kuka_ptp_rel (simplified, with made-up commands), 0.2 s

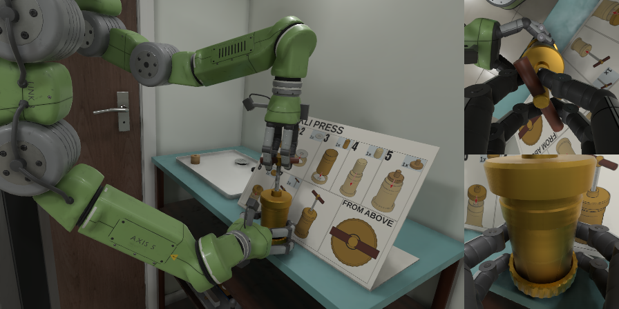R joints 3 -7 -10 76 -89 56 131, 465 -36 35, 71 69 -17, 70 -72 0, 52, tips 19 -33 146, 18 35 146, -18 42 146, -18 -40 146. L joints -31 -5 64 50 127 138 35, 464 -36 191, 0 0 -100, 55 83 0, 0, tips 19 2 142, 18 -14 148, -18 -2 142, -18 14 147. Torso joints 841. Base. Camera 219 -666 411, 21 93 -29, 98 -20 5

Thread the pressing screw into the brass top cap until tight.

R: GRIP(36.9)
L: PTP_REL {A1 -0.06, A2 0.06, A3 -0.01, A4 -0.04, A5 -0.01, A6 0.01, A7 0.05}
L: GRIP(0.0)
L: SET_thumb({thumb_x 0.1, thumb_y 2.2, thumb_z 0.6})
L: SET_index({index_x 0.0, index_y -2.7, index_z 0.7})
L: SET_middle({middle_x 0.0, middle_y -2.2, middle_z 0.8})
L: SET_ring({ring_x 0.0, ring_y 3.1, ring_z 0.5})
